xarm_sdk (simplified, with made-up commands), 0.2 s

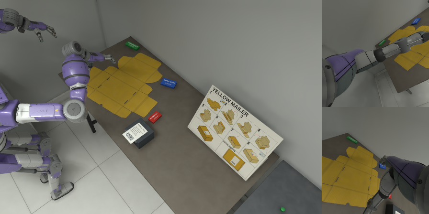R 565 -144 1066, -1 -6 -100, 100 2 -1, 96, tips 15 -36 107, 21 129 107, 4 130 108, -13 131 104. L 446 240 1090, 1 1 -100, -100 -4 -1, 88, tips 123 -4 33, 21 -106 124, 4 -107 125, -12 -107 122. Base. Camera 206 -1082 2026, 38 45 -81, 76 -65 0
right.set_servo_cartesian([565.4, -143.9, 1066.1, -179.3, 3.3, 91.0])
right.set_gripper_position(850)
right.move_thumb(15.2, -35.9, 106.6)
right.move_index(21.1, 129.4, 106.8)
right.move_middle(3.8, 130.0, 108.5)
right.move_ring(-12.7, 131.1, 104.5)
left.set_servo_cartesian([445.9, 239.9, 1090.3, -179.2, 0.8, -87.7])
left.set_gripper_position(776)
left.move_thumb(122.7, -3.6, 33.0)
left.move_index(21.2, -105.9, 124.1)
left.move_middle(4.0, -106.5, 125.4)
left.move_ring(-12.4, -106.6, 121.8)
base.move(0.0, 0.0, 0.0)

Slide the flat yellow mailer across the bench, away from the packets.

right.set_servo_cartesian([589.6, -171.5, 1031.1, -179.0, 5.1, 91.5])
right.move_thumb(15.2, -36.0, 106.4)
right.move_index(21.1, 129.4, 106.7)
right.move_middle(3.9, 129.7, 108.6)
right.move_ring(-12.6, 130.6, 104.0)
left.set_servo_cartesian([476.4, 217.0, 1052.3, -178.2, 1.2, -86.2])
left.set_gripper_position(772)
left.move_thumb(122.3, -0.8, 31.5)
left.move_index(20.7, -107.0, 124.4)
left.move_middle(3.9, -106.5, 125.4)
left.move_ring(-12.3, -107.3, 121.9)
base.move(0.0, -0.1, 0.0)
